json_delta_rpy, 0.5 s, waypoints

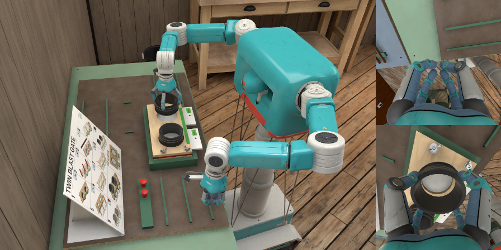R 452 -166 160, 0 -1 -100, -86 51 0, 91, tips 0 -53 123, 53 0 123, 0 52 123, -52 0 123. L 472 407 189, 1 0 -100, 45 -89 0, 12, tips 0 13 123, 13 0 123, 0 -13 123, -13 0 123. Base. Camera 798 1040 1135, -26 -70 -67, -94 33 2

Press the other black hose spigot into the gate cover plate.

{"right": {"position": {"x": 1.9, "y": 8.1, "z": -12.8}, "rotation": {"roll": 0.4, "pitch": 0.0, "yaw": 0.8}, "grip": 0.61, "thumb": {"thumb_x": 0.0, "thumb_y": 43.8, "thumb_z": -12.9}, "index": {"index_x": -60.9, "index_y": 0.0, "index_z": -27.1}, "middle": {"middle_x": 0.0, "middle_y": -60.1, "middle_z": -27.0}, "ring": {"ring_x": 60.0, "ring_y": 0.0, "ring_z": -27.0}}, "left": {"position": {"x": 0.0, "y": -0.2, "z": 0.1}, "thumb": {"thumb_x": 0.0, "thumb_y": -0.5, "thumb_z": -0.4}, "index": {"index_x": 0.3, "index_y": 0.0, "index_z": 0.1}, "middle": {"middle_x": 0.0, "middle_y": 0.5, "middle_z": 0.0}, "ring": {"ring_x": 0.3, "ring_y": 0.0, "ring_z": 0.2}}}
